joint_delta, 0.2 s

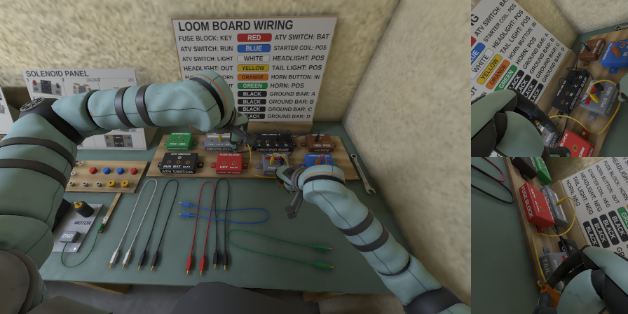R joints 35 22 -37 115 48 -97 41, 464 -36 55, 21 -9 -97, 73 68 9, 0, tips 15 29 90, 16 47 91, 5 38 53. L joints 77 56 -55 126 92 -109 108, 452 101 212, 1 0 -100, -98 17 -1, 12, tips 12 -21 105, 13 -56 105, 5 -37 63. Torso joints 279. Base. Head 14 43. Camera 119 20 545, 64 18 -74, 24 -97 -2

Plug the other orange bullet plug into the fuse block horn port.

R529503476502513520440499t503518489i504483488m500500500 L498500502498502503494500t501500499i500500500m500500500 B500500500
